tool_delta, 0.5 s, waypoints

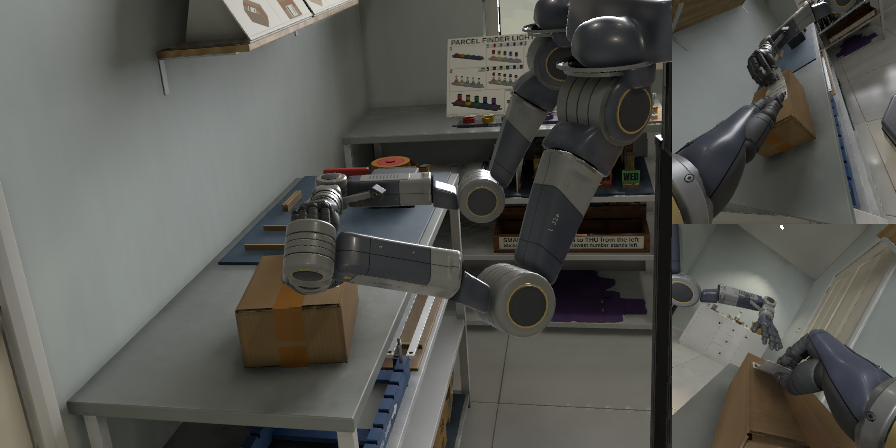R -80 527 1356, -6 62 -78, -18 -78 -60, 0, tips 16 40 124, 23 49 125, 5 52 125, -12 47 120, -27 49 109. L -76 553 1131, -2 98 21, 10 21 -97, 30, tips 55 -104 74, 27 -144 97, 5 -153 102, -17 -145 97, -40 -123 85. Base. Camera 668, -4 33 94, 99 11 0

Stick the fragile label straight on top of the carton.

R500501500t504517493i497488494m500494498r500500500l500502500 L511456541500500500499t500500500i500501500r500501501
